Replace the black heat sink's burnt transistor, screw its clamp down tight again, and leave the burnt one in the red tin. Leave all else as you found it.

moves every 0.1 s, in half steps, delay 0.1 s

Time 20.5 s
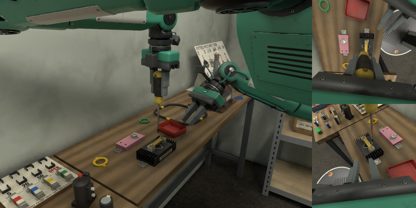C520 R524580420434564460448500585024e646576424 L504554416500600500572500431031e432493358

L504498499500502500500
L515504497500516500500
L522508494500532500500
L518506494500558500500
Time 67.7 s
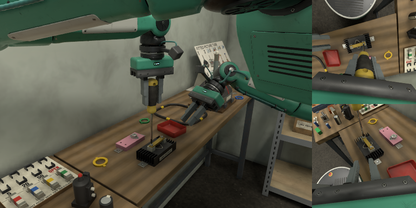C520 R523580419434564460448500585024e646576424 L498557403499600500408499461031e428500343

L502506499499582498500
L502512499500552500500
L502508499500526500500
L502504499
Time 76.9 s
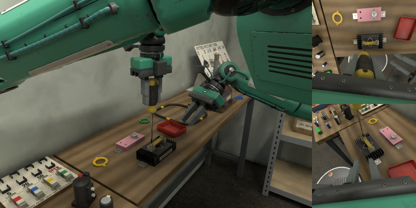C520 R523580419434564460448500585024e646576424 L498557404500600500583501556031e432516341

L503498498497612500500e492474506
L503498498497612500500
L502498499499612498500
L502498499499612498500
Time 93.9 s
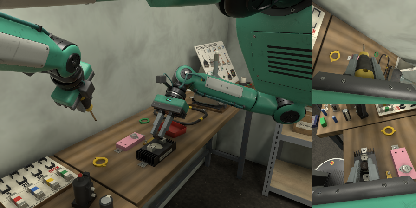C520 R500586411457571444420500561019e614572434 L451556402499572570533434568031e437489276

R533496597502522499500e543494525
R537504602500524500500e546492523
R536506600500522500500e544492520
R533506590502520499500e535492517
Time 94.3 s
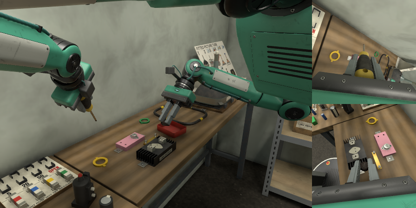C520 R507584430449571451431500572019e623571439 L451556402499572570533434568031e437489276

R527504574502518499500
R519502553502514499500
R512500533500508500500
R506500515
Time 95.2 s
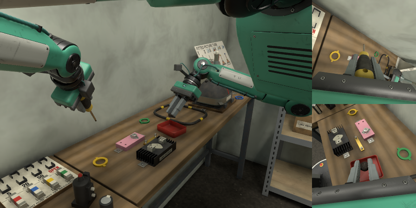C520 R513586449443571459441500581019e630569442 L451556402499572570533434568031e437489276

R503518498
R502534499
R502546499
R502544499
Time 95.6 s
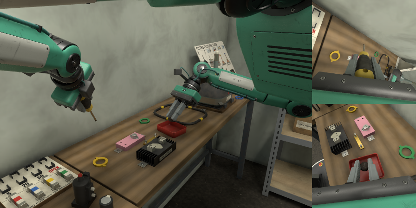C520 R513591448443571459441500581019e631570441 L451556402499572570533434568031e437489276

R502536499
R502526499
R502516499
R503506500
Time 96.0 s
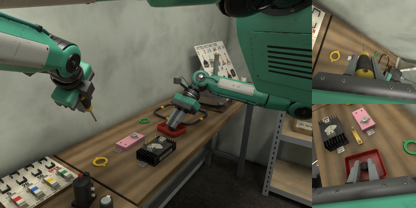C520 R513599448443571459441500581019e632571439 L451556402499572570533434568031e437489276

R503502500502502499511
hold
hold
hold
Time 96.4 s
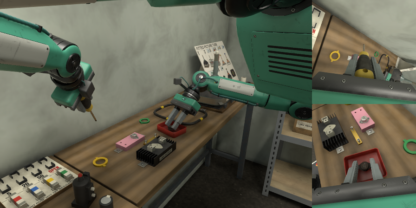C520 R513599448443572460442500581030e632571439 L451556402499572570533434568031e437489276

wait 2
R503492500
R502478499e494500502
R500452497500498500500e490496507
R492436493500496500500e482492516
R466444480500490500500e453488517
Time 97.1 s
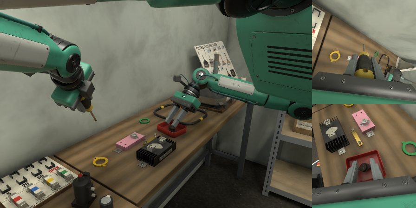C520 R513594448444572459442500581030e631570440 L451556402499572570533434568031e437489276

R434462464498484501500e423488514
R415480455498480501500e404486508
R413494452498478501500e400484501
R412498450500476503500e399478497
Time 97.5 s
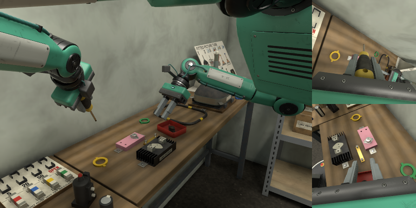C520 R500586442448572453433500575030e617568442 L451556402499572570533434568031e437489276

R416500452500478503500e402474495
R429506460500482503500e414476491
R446516470501486502500e435482488
R471520484
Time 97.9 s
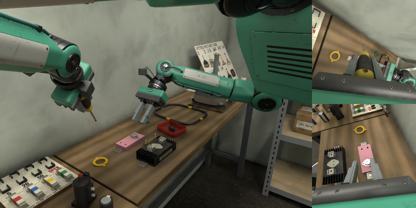C520 R482587432456571445422500563030e597563441 L451556402499572570533434568031e437489276

R494520495
R503512500
hold
R503498500500500500500
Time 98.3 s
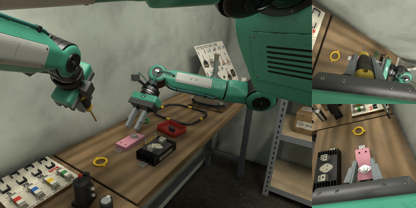C520 R478591430457571444420500560030e592562440 L451556402499572570533434568031e437489276

hold
R503498500
R504506499
R508514497
R508524497
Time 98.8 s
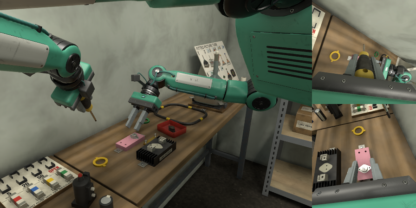C520 R478591430457571444420500560030e593562440 L451556402499572570533434568031e437489276

R506530498
R503526498
R503516498
hold
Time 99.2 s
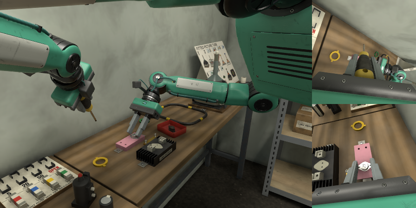C520 R479597430457571444420500560030e593563439 L451556402499572570533434568031e437489276

R504504499
R503504500499500498470
hold
hold
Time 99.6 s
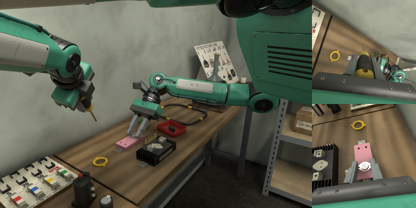C520 R479598430457571443420500560027e593564438 L451556402499572570533434568031e437489276

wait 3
R503496500
R503486500
R502470499
R505460496
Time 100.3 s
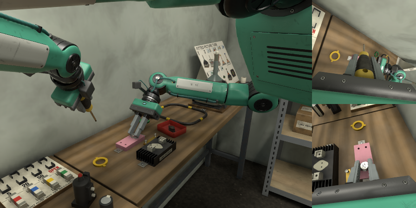C520 R479597430458571443420500560019e593563439 L451556402499572570533434568031e437490276

R517452485e508502501
R530450470e521512495
R548466450e539522486
R563484437e555530480
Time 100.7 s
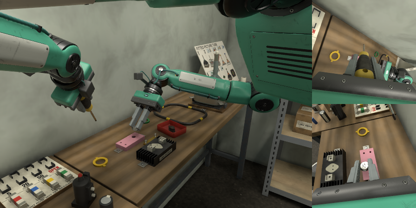C520 R482588427457571444420500560019e596564439 L451556402499572570533434568031e437489276

R568496431e558532475
R563500434e554528476
R550508446e544520478
R536518464e531514482
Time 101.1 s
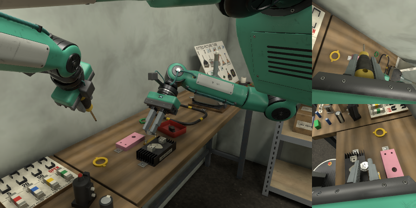C520 R495586413457571444420500561019e609571434 L451556402499572570533434568031e437489276

R519522481e516508488
R506520495e505504494
R503512500e498502497
hold
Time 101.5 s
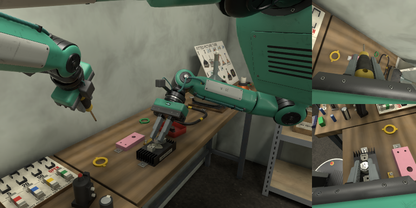C520 R499590408458571443420500560019e614573432 L451556402499572570533434568031e437489276

hold
hold
hold
R501502502
R501504504
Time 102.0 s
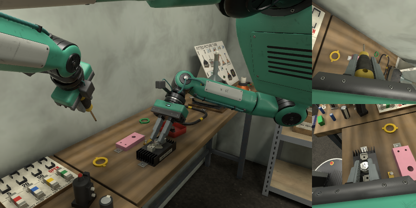C520 R499591408458571443420500560019e614573431 L451556402499572570533434568031e437489276

R500506503
R501508502
R502508499
R503510500
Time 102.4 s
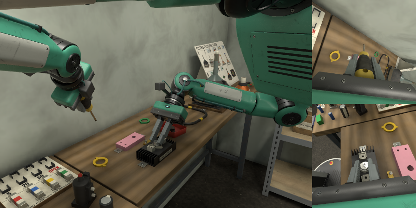C520 R499593409458571443420500560019e614573431 L451556402499572570533434568031e437489276

R502508499
R503506500
hold
hold
R502498499
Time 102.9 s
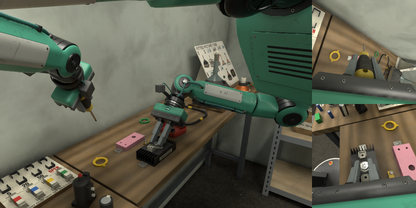C520 R499594409457570443420500560019e614573431 L451556402499572570533434568031e437489276

hold
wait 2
R503498500500500500510
R503498500500500500509
hold
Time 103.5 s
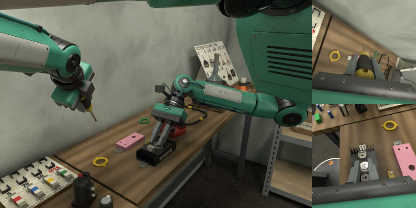C520 R499594409458571443420500560021e614573431 L451556402499572570533434568031e437489276

hold
R502496499
R502490499
R503478500501500502494
R503462508
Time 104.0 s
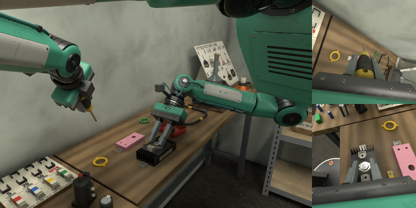C520 R499594409458571443420501560028e614573431 L451556402499572570533434568031e437489276

R499458526500498500500
R493470555500496500500
R488486578500496500500e474476536
R486496589500496500500e474476536
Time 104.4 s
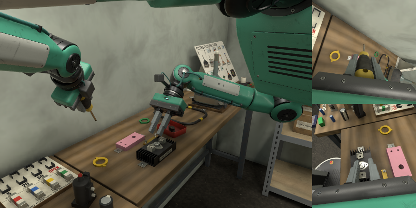C520 R498586415458571443419500559022e611570436 L451556402499572570533434568031e437489276

R488506578e478478531
R492526550e488488514
R496540522501500502500
R501534504
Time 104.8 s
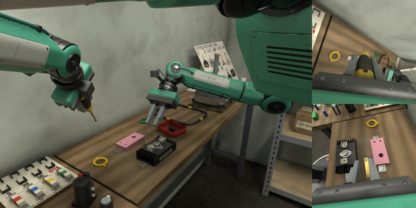C520 R495589431459571442418500558022e607566442 L451556402499572570533434568031e437489276

R503520500
hold
hold
R502498499
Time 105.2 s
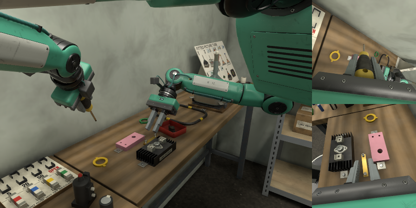C520 R495594432459571442418500558022e608567441 L451556402499572570533434568031e437489276

hold
R503502498
R504508499
R506518501
R504528499
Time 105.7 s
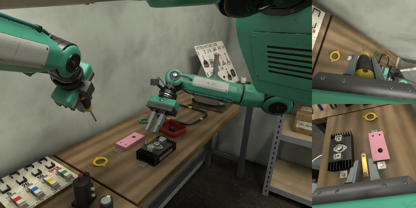C520 R495596431459571443418499558022e608567441 L451556402499572570533434568031e437489276

R504532499
R503526498
R502514499
R503506500
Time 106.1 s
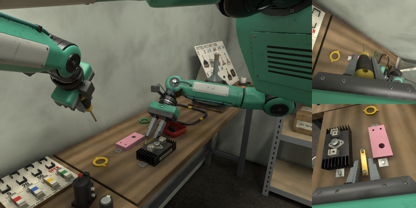C520 R495602431459571442418500557022e609568440 L451556402499572570533434568031e437489276

R503500500
hold
R503498500500500500478
hold
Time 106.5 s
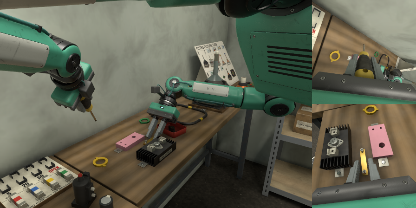C520 R495602431459571442418499557020e609568440 L451556402499572570533434568031e437489276

hold
hold
hold
hold
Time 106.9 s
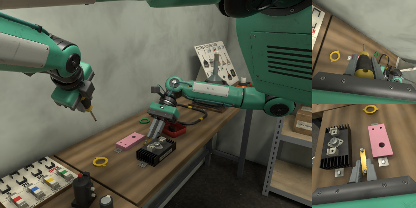C520 R495602431459571442418500557013e609568440 L451556402499572570533434568031e437489276

R503490498
R503482498
R502468499
R502456499e494496505
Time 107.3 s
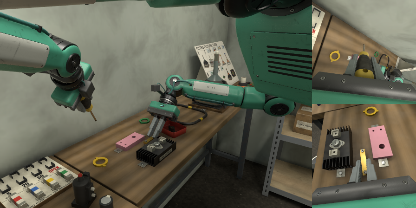C520 R495600431459571443418500558013e609568440 L451556402499572570533434568031e437489276

R503438498e493494508
R506428488
R511444465
R518472440
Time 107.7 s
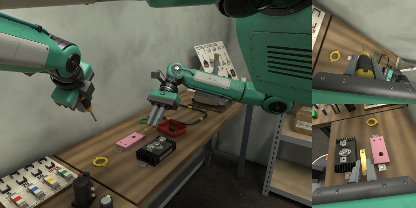C520 R496587429459571443418499558013e608567442 L451556402499572570533434568031e437489276

R523490426500502500500
R523496426e518522464
R518506440
R512514459497502500500
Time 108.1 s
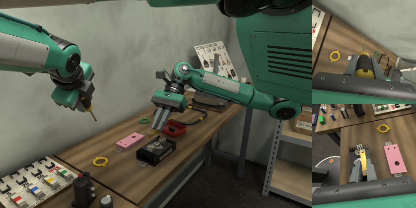C520 R500585414458571443419499559013e613570437 L451556402499572570533434568031e437489276

R507520480
R504520495500500500500
hold
R503502500
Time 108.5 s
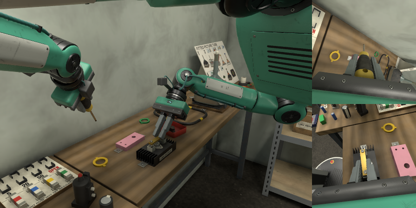C520 R501590411458571443419500559013e615572434 L451556402499572570533434568031e437489276

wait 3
R504498499500502500500
R504500499
R504502499
R503502500
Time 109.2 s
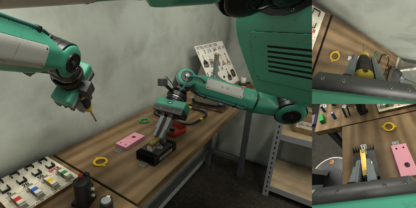C520 R501590411458571444420500560013e615572433 L451556402499572570533434568031e437489276

R502502499
R502502499
R502502499
hold
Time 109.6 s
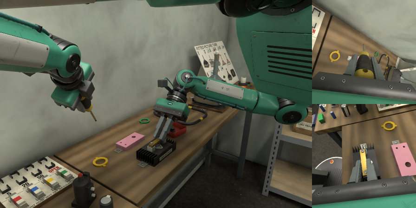C520 R501591411458571443420500560013e615572433 L451556402499572570533434568031e437489276

hold
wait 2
R501498502
R501500502
R501502502
